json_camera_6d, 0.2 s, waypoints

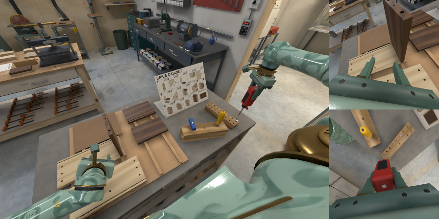R 450 -78 652, 1 70 71, 2 -71 70, 42. L -272 202 536, -33 -5 94, 91 23 34, 50. Base. Head -30 45. Camera 1553, 0 -71 -71
{"right": {"position": [0.450, -0.078, 0.652], "rotation": [-1.000, -0.011, 0.024, 0.025, -0.714, 0.699], "gripper": 0.042}, "left": {"position": [-0.272, 0.202, 0.536], "rotation": [0.236, -0.971, 0.030, 0.912, 0.232, 0.338], "gripper": 0.050}, "base": [0.000, 0.000, 0.000], "head": [-0.525, 0.786]}

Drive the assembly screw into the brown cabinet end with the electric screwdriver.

{"right": {"position": [0.450, -0.079, 0.651], "rotation": [-1.000, -0.011, 0.024, 0.025, -0.715, 0.699], "gripper": 0.032}, "left": {"position": [-0.252, 0.196, 0.549], "rotation": [0.125, -0.973, -0.193, 0.912, 0.036, 0.409], "gripper": 0.050}, "base": [0.000, 0.000, 0.000], "head": [-0.522, 0.785]}
